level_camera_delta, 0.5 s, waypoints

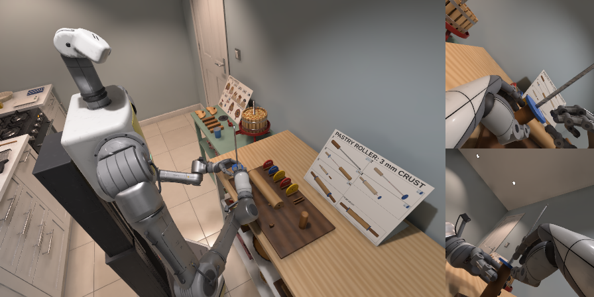R -1 778 760, 1 46 89, -6 -88 46, 13, tips 16 36 134, 26 65 135, 7 65 136, -11 44 70. L -7 825 816, 68 0 -73, -73 2 -68, 35, tips 14 -25 134, 25 -76 135, 7 -76 136, -11 -77 132. Base. Camera 1752, -6 63 78, 99 10 0

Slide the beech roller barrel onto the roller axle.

R511493493492509505522t498488500i500512500m500513499r500500501 L500500500500500500499t500500500i500500500m500500500r500500500 B500501500
